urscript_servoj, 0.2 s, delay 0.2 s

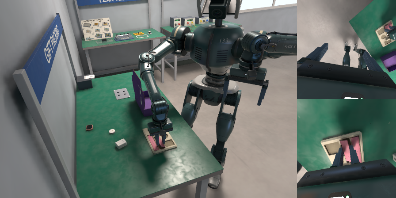R joints 84 11 -110 59 -84 69 -3, 559 -75 32, 0 0 -100, 77 -64 0, 20. L joints 116 48 -98 98 108 -98 50, 456 229 318, 0 0 -100, 0 -100 0, 110. Torso joints 408. Base. Camera 1157 286 718, -70 -49 -53, -54 84 -6
servoj([1.4698, 0.1878, -1.9203, 1.0226, -1.4602, 1.2101, -0.0502]) # right
rq_move(209) # right
servoj([2.0171, 0.8335, -1.7143, 1.7106, 1.8931, -1.7162, 0.8791]) # left
rq_move(0) # left
set_torso([0.408])
set_base([0.000, 0.000, 0.0000])

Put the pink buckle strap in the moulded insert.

servoj([1.4603, 0.1804, -1.9244, 1.0099, -1.4655, 1.2053, -0.0526]) # right
rq_move(183) # right
set_base([0.000, 0.000, 0.0003])
